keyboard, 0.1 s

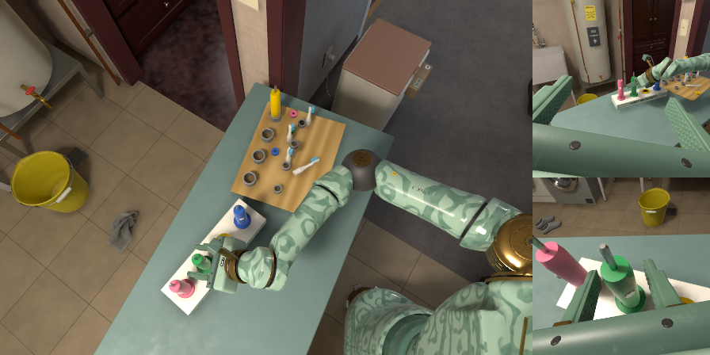R -184 820 109, -80 58 15, 19 1 98, 51. L 22 573 -332, -51 7 86, 84 28 47, 110. Base. Camera 1781, -3 93 36, 100 3 0

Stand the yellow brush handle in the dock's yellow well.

R> d7 r4 s1
